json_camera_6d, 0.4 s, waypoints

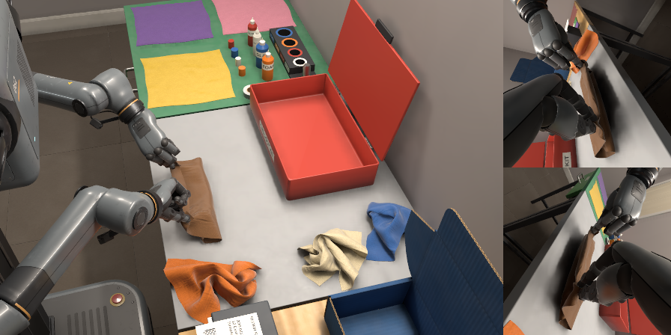R -149 102 1162, 54 49 69, -11 -77 63, 0, tips 14 40 125, 24 52 125, 6 44 68, -13 41 61. L -190 -14 1274, 53 48 70, -37 -61 70, 0, tips 15 -38 125, 24 -50 125, 6 -44 68, -13 -41 60. Base. Camera 971, 1 -69 -72
{"right": {"position": [-0.149, 0.102, 1.162], "rotation": [-0.836, 0.412, 0.362, -0.105, -0.769, 0.631], "gripper": 0.000, "thumb": [0.014, 0.040, 0.125], "index": [0.024, 0.052, 0.125], "middle": [0.006, 0.044, 0.068], "ring": [-0.013, 0.041, 0.061]}, "left": {"position": [-0.190, -0.014, 1.274], "rotation": [-0.759, 0.633, 0.150, -0.371, -0.610, 0.701], "gripper": 0.000, "thumb": [0.015, -0.038, 0.125], "index": [0.024, -0.050, 0.125], "middle": [0.006, -0.044, 0.068], "ring": [-0.013, -0.041, 0.060]}, "base": [0.000, 0.000, 0.000]}

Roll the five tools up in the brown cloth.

{"right": {"position": [-0.159, 0.124, 1.180], "rotation": [-0.826, 0.419, 0.377, -0.106, -0.773, 0.626], "gripper": 0.000, "thumb": [0.017, 0.050, 0.122], "index": [0.023, 0.043, 0.122], "middle": [0.006, 0.044, 0.068], "ring": [-0.013, 0.041, 0.060]}, "left": {"position": [-0.201, 0.007, 1.293], "rotation": [-0.749, 0.642, 0.164, -0.369, -0.609, 0.702], "gripper": 0.000, "thumb": [0.017, -0.046, 0.122], "index": [0.023, -0.044, 0.122], "middle": [0.006, -0.044, 0.067], "ring": [-0.013, -0.041, 0.060]}, "base": [0.000, 0.000, 0.000]}
